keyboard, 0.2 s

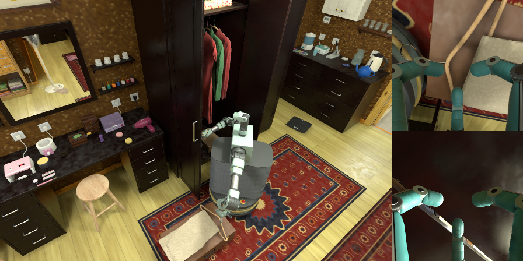R -68 1648 1655, -74 -5 -67, 32 -90 -28, 44, tips 0 -30 133, 26 15 132, -26 15 133. L 231 1945 1013, 6 100 2, -21 3 -98, 40, tips 0 28 133, 24 -14 132, -24 -14 133. Camera 2275, 0 67 75, 100 0 0

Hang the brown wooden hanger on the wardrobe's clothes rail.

R> f14 L> f13
